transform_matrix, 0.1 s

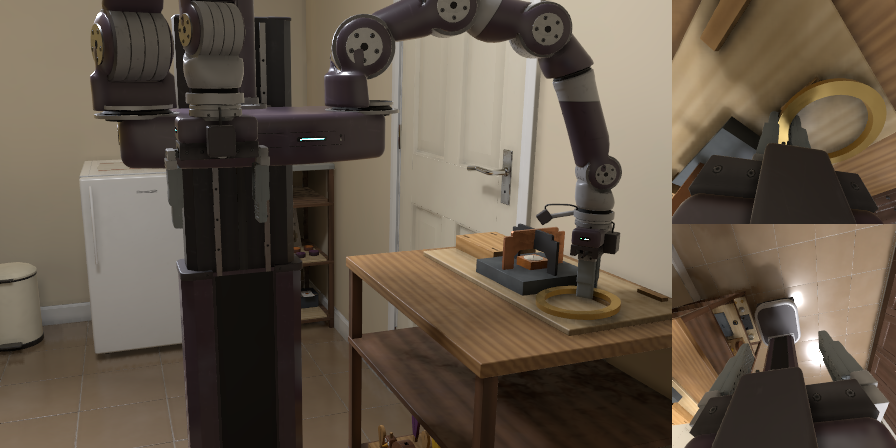R 335 -104 251, 0 0 -100, 0 -100 0, 94. L 190 596 28, 0 0 -100, 59 -80 0, 17. Base. Camera 1148 -221 426, -92 31 -23, 32 95 0
right matrix: 1.000 0.000 -0.002 0.335 0.000 -1.000 -0.001 -0.104 -0.002 0.001 -1.000 0.251; gripper: 0.094
left matrix: 0.804 0.594 -0.003 0.190 0.594 -0.804 -0.004 0.596 -0.004 0.001 -1.000 0.028; gripper: 0.017
base: 0.000 0.000 0.000

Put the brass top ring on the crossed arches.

right matrix: 1.000 0.000 -0.001 0.334 0.000 -1.000 0.000 -0.104 -0.001 0.000 -1.000 0.251
left matrix: 0.804 0.595 0.001 0.190 0.595 -0.804 -0.005 0.597 -0.002 0.004 -1.000 0.038; gripper: 0.000
